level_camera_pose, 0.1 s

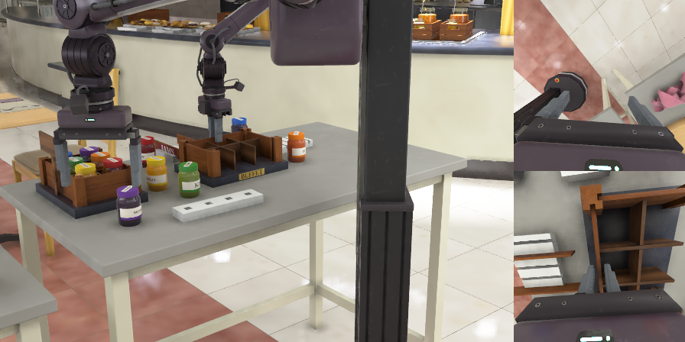R -133 499 1980, 0 100 0, 61 0 -79, 18. L -268 342 1088, 0 100 0, -99 0 10, 110. Base. Camera 586, -1 29 96, 100 2 0
R467625745500600500561500421018 L433585522500600500401500510110 B500500500

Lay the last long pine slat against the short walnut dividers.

R467622745
